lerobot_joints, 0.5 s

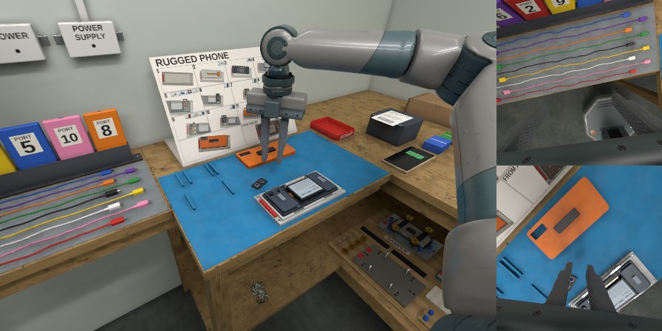R joints 122 54 -110 103 110 -92 -86, 568 -344 54, -1 2 -100, -74 -68 0, 28. L joints 145 35 -123 92 132 -93 45, 554 249 226, 0 0 -100, 0 -100 0, 128. Torso joints 463. Base. Head -28 34. Camera 133 -42 385, 73 -39 -56, -47 -88 0
{"right_j1.pos": 121.9, "right_j2.pos": 53.9, "right_j3.pos": -110.3, "right_j4.pos": 102.9, "right_j5.pos": 110.1, "right_j6.pos": -91.6, "right_j7.pos": -86.5, "right_grip.pos": 22, "left_j1.pos": 144.9, "left_j2.pos": 35.5, "left_j3.pos": -123.2, "left_j4.pos": 91.8, "left_j5.pos": 131.9, "left_j6.pos": -93.5, "left_j7.pos": 44.5, "left_grip.pos": 100, "t1.pos": 463.3, "forward.pos": 0.0, "left.pos": 0.0, "turn_left.pos": 0.0, "pan.pos": -28.0, "tilt.pos": 34.0}

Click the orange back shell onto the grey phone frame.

{"right_j1.pos": 119.4, "right_j2.pos": 47.8, "right_j3.pos": -114.2, "right_j4.pos": 85.3, "right_j5.pos": 109.1, "right_j6.pos": -90.0, "right_j7.pos": -63.0, "right_grip.pos": 22, "left_j1.pos": 145.0, "left_j2.pos": 35.5, "left_j3.pos": -123.2, "left_j4.pos": 91.7, "left_j5.pos": 132.0, "left_j6.pos": -93.6, "left_j7.pos": 44.5, "left_grip.pos": 100, "t1.pos": 462.7, "forward.pos": 0.0, "left.pos": 0.0, "turn_left.pos": 0.0, "pan.pos": -28.0, "tilt.pos": 34.0}
